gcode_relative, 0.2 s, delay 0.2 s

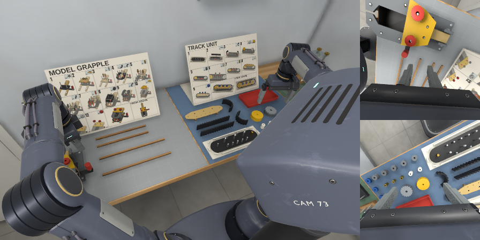R 410 -453 162, 0 0 -100, 34 94 0, 110. L 487 340 147, 3 -10 -99, 97 23 0, 34. Base. Camera -43 204 749, 61 -29 -73, -39 -92 4

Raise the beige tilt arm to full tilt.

T2 G91 G1 X-14.5 Y-1.8 Z-6.3 A-1.0 B-0.8 C20.0 S34.0
